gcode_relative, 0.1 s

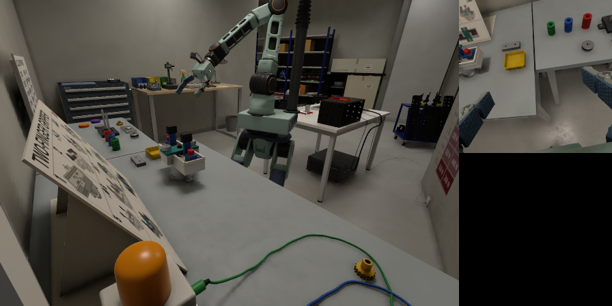R 297 -280 213, 72 -19 -67, -28 -96 -2, 138. Base. Camera 1114 374 349, -82 -42 -38, -46 89 1

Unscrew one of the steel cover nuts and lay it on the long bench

G91 G1 X12.4 Y13.7 Z5.1 A0.2 B-0.7 C2.0 S110.0
